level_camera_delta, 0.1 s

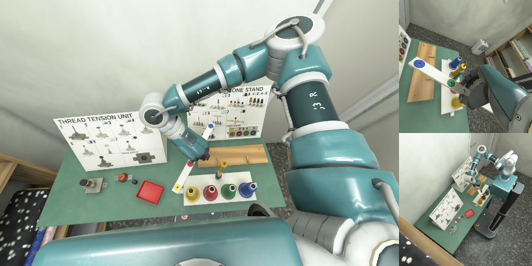R -10 479 193, 0 100 0, 89 0 -46, 20, tips 14 28 124, 23 63 125, 6 63 125, -10 43 56, -22 41 51. Base. Head -5 60. Camera 757, 0 87 50, 100 0 0

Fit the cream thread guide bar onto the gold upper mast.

R516493495500524500485t500510497i499496499m500494498r500500500l500500500 B500500500 E500499
